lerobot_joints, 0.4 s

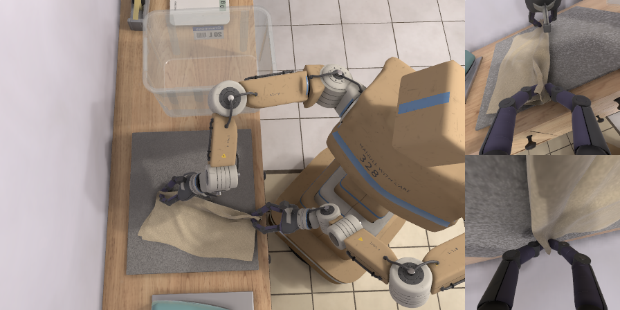R joints 106 40 -122 92 -76 -37 119, 533 -478 32, 48 -55 -69, 85 48 21, 0, tips 0 -1 145, 0 15 146. L joints 95 -16 -119 90 -14 -43 -162, 403 -214 33, 52 -70 -48, -85 -46 -25, 0, tips 0 11 145, 0 -6 143. Torso joints 387. Camera 623 -108 1328, -24 -22 -95, -68 73 0
{"right_j1.pos": 106.5, "right_j2.pos": 39.6, "right_j3.pos": -121.5, "right_j4.pos": 91.8, "right_j5.pos": -75.8, "right_j6.pos": -36.9, "right_j7.pos": 119.2, "right_grip.pos": 0, "right_thumb_x.pos": 0.0, "right_thumb_y.pos": -1.0, "right_thumb_z.pos": 145.1, "right_index_x.pos": 0.0, "right_index_y.pos": 15.0, "right_index_z.pos": 145.7, "left_j1.pos": 95.4, "left_j2.pos": -16.0, "left_j3.pos": -119.1, "left_j4.pos": 90.2, "left_j5.pos": -14.1, "left_j6.pos": -43.3, "left_j7.pos": -162.4, "left_grip.pos": 0, "left_thumb_x.pos": 0.0, "left_thumb_y.pos": 10.6, "left_thumb_z.pos": 144.9, "left_index_x.pos": 0.0, "left_index_y.pos": -5.9, "left_index_z.pos": 143.4, "t1.pos": 386.6}

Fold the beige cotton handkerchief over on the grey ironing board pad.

{"right_j1.pos": 106.5, "right_j2.pos": 41.3, "right_j3.pos": -121.9, "right_j4.pos": 94.6, "right_j5.pos": -76.5, "right_j6.pos": -38.4, "right_j7.pos": 120.6, "right_grip.pos": 14, "right_thumb_x.pos": 0.0, "right_thumb_y.pos": -17.5, "right_thumb_z.pos": 145.9, "right_index_x.pos": 0.0, "right_index_y.pos": 16.3, "right_index_z.pos": 146.5, "left_j1.pos": 94.8, "left_j2.pos": -17.0, "left_j3.pos": -119.1, "left_j4.pos": 90.0, "left_j5.pos": -14.4, "left_j6.pos": -44.2, "left_j7.pos": -162.1, "left_grip.pos": 18, "left_thumb_x.pos": 0.0, "left_thumb_y.pos": 20.7, "left_thumb_z.pos": 145.9, "left_index_x.pos": 0.0, "left_index_y.pos": -19.9, "left_index_z.pos": 146.5, "t1.pos": 386.6}
